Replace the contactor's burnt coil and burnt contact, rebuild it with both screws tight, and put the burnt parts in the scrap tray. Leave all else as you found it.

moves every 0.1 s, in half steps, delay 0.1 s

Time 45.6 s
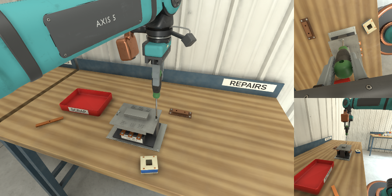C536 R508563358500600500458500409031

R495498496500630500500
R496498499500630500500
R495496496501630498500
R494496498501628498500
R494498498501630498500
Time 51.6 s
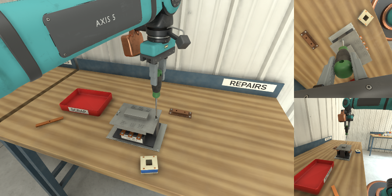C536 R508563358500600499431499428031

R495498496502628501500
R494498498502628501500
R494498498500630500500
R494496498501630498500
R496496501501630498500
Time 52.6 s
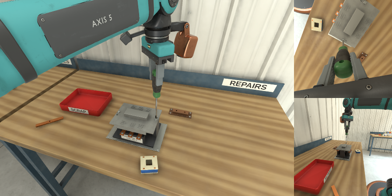C536 R507563358500600500466500594031

R499498502500630500500
R499498502500630500500
R499496502500630500500
R499496502500628500500
R500496500499630502500
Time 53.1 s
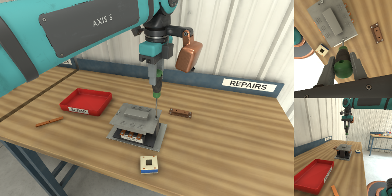C536 R507563359500600500563499578031

R502498501499630502500
R503498499500622500500
R501506498500584500500
R499512497500534500500
R496512499500466500500
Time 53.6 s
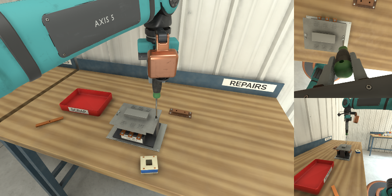C536 R508563359500600500600500503031

R496504499500412500500
R494500498500380500500
R495500496500372500500
R495500496500370500500
R495500496500370500500
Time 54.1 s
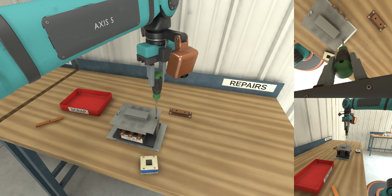C536 R507564359500600500573500568031

R497500497500368500500
R497500495500370500500
R497500495499370502500
R498500493500370500500
R497500495500368500500
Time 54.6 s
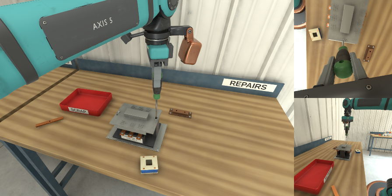C536 R507564359500600500480500598031

R500500494499368502500
R499500496499368502500
R501500496499370502500
R501500496499370502500
R501500496499370502500
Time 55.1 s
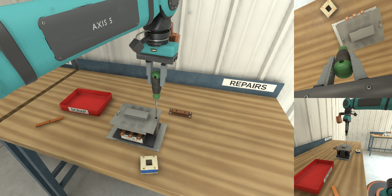C536 R507564358500600500406500534031

R501500496499370502500
R501500498500370500500
R501500498498368499500
R502500501497368501500
R502500501497370501500
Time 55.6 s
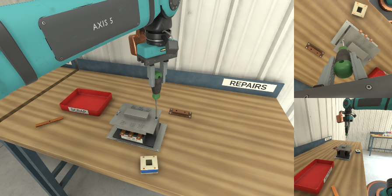C536 R508564358501600501422501438031

R502500501497370501500
R500500500500370500500
R500500500500372500500
R500500500500406500500
R498500499498450499500
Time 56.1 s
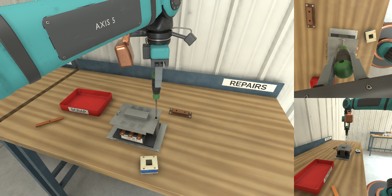C536 R508564358500600500511500401031

R498500499
hold
hold
R499492497
R499486497500508500500
R499484496500544500500
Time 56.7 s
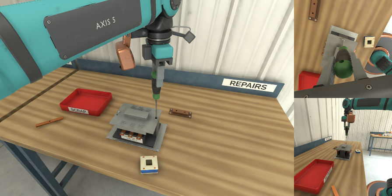C536 R508564359500600500523500403031

R499490496500588500500
R497494495500618500500
R497496495500628500500
R496496494500630500500
R497498497501630498500
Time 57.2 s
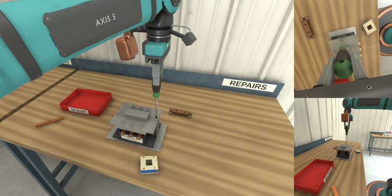C536 R508563358500600499460499408031

R495498496501630498500
R495498496503630499500
R495496496502630501500
R494496498500628500500
R494496500500628500500
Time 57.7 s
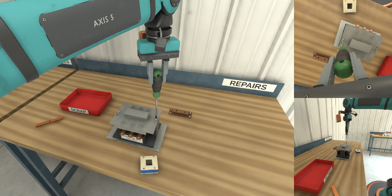C536 R508563358500600500401500486031

R496498501500630500500
R496498501501630498500
R496498501500630500500
R496498501500628500500
R496496501500630500500
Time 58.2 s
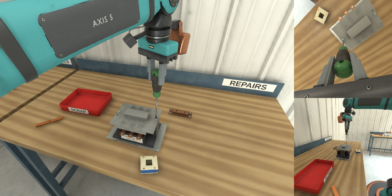C536 R507563358500600500436500577031

R497496501498630499500
R497496501498630499500
R499498502500630500500
R499498502500630500500
R499498502500630500500
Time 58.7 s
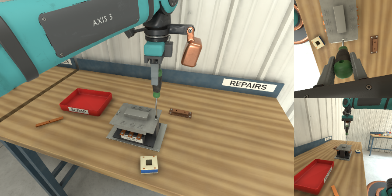C536 R507563359500600500523500597031

R501498503500628500500
R502496501500628500500
R503496499500626500500
R501504498499594502500
R499512497500546500500
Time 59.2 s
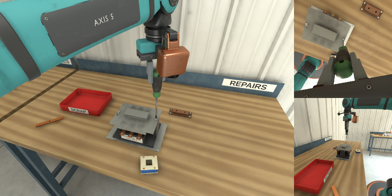C536 R508562359500600500597500523031

R498512499500478500500
R496506499500422500500
R494500498500386500500
R495500496500372500500
R495500496500370500500
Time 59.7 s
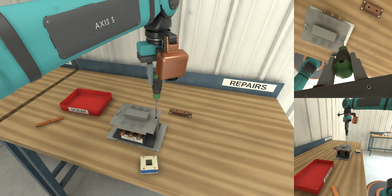C536 R507564359500600500592500539031

R495500496500370500500
R496500494500370500500
R496500494500368500500
R497500495499368502500
R497500495499368502500
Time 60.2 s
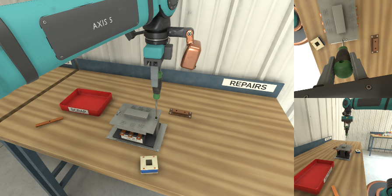C536 R507564359501600500515500599031

R499500496499370502500
R500500494499370502500
R500500494499370502500
R500500494499368502500
R499500496500368500500
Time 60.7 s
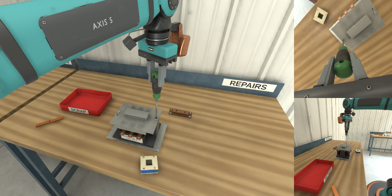C536 R507564358500600500423500564031

R501500496500370500500
R503500497497370501500
R503500499497370501500
R503500499497368501500
R501500498500368500500
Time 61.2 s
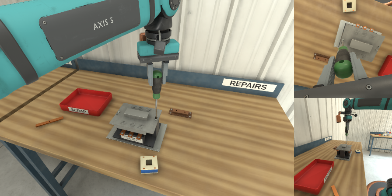C536 R508564358500600500405500468031

R503500499500370500500
R500500500498370499500
R501500503498370499500
R499500502498370499500
R500496500500398500500
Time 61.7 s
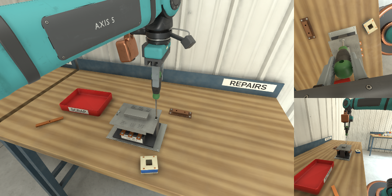C536 R508564358500600500477500403031

R498488499500442500500
R499484497500508500500
R499486497498568499500
R497492495500610500500
R497496495500626500500
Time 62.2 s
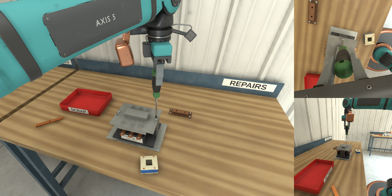C536 R508562358500600500506500400031

R497496495502628501500
R497498495500628500500
R495498496500628500500
R495498496501630498500
R494496498501630498500
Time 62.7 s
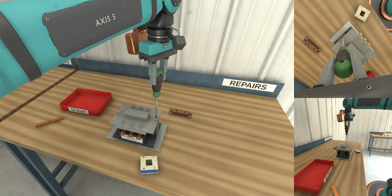C536 R508562358499600499419499441031

R494496498501630498500
R494496498500630500500
R494498498500630500500
R494498500500630500500
R496498501500628500500
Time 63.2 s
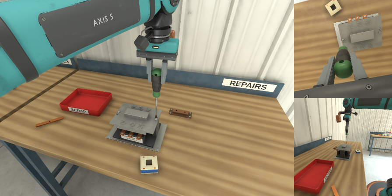C536 R507562358500600500408500538031

R496496501501628498500
R497496501501628498500
R497496501500630500500
R497498503500630500500
R499498502500630500500
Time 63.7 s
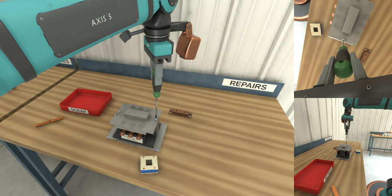C536 R507562358500600500484500599031

R499498502500630500500
R500498500500630500500
R499498502499630502500
R500496500499630502500
R502496501500630500500
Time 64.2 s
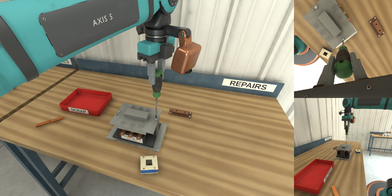C536 R507562359500600500576500565031

R503500499500608500500
R500508500500566500500
R499512497
R499510497
hold
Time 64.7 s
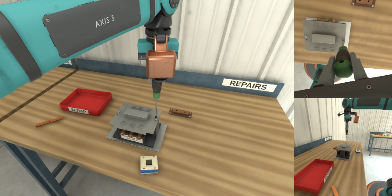C536 R508564359500600500600500501031

R498500499
hold
hold
R496500499500456500500
R494500498500410500500
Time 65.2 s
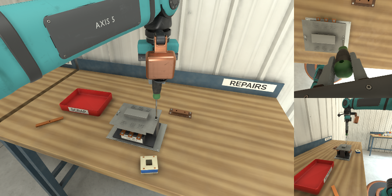C536 R508564359500600500600500501031

R494500498500376500500
R495500496500370500500
R495500496499368502500
R496500494500368500500
R496500494500368500500
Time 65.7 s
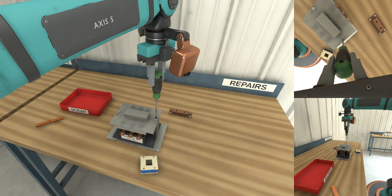C536 R507564359500600500566500575031

R496500494500370500500
R497500495499370502500
R497500495499368502500
R500500494499368502500
R500500494499368502500
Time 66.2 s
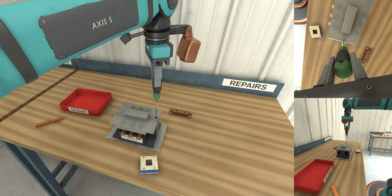C536 R507564359500600500471500596031

R500500494499370502500
R499500496499368502500
R501500496500368500500
R501500496499368502500
R503500497499370502500
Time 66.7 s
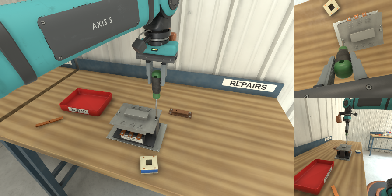C536 R507564358500600500403500524031

R503500499500370500500
R503500499500370500500
R500500500498368499500
R502500501498368499500
R500500500500370500500
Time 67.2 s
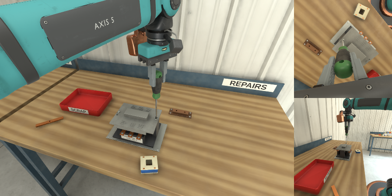C536 R508564358500600500428500430031

R500500500500370500500
R499500502500370500500
R499500502498370499500
R499500502498370499500
R497500501500398500500
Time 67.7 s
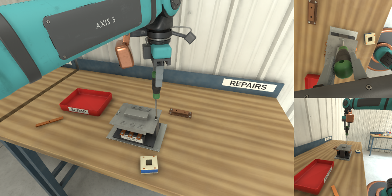C536 R508564359500600500522500402031

R498500499500442500500
hold
R499500497500496500500
hold
hold
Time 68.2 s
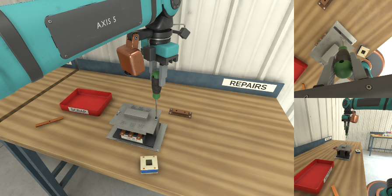C536 R508564359500600500563500423031

R498498499500504500500
R499490497500524500500
R499482497500542500500
R497476497500540500500
R496478499500530500500
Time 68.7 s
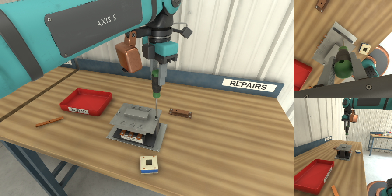C536 R508562359500600500550500413031

R489480501500540500500
R482480502500562500500
R475480506500590500500
R470482507500608500500
R468486508500620500500
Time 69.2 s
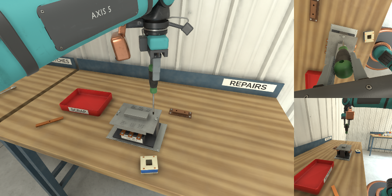C536 R505558360500600500506500400031

R468488506500624500500
R468490508500624500500
R468492508500622500500
R466494507501622498500
R466494506501624498500
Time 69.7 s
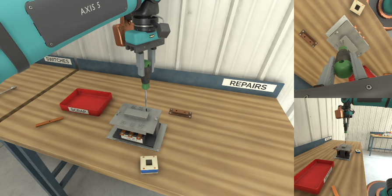C536 R498557362499600499421499438031

R466494506501624498500
R468494508502624501500
R468496508502624501500
R468496508502624501500
R468498508500624500500
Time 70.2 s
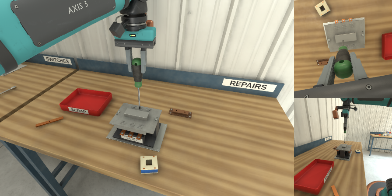C536 R491556364500600500405500531031

R468498508500622500500
R468500508500622500500
R468500506500624500500
R468500508500624500500
R468500508500624500500
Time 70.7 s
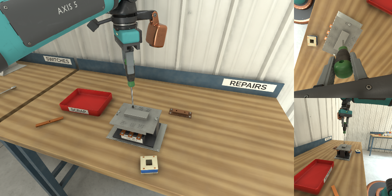C536 R484556366500600500472500596031

R468500508500624500500
R468502506500624500500
R468504506499624502500
R468506508499624502500
R468508508499622502500
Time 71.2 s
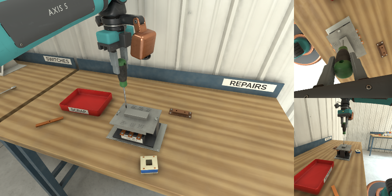C536 R477557368500600500563500577031

R470508507500618500500
R475508504500596500500
R482506502500568500500
R491502501499536502500
R496500501500516500500
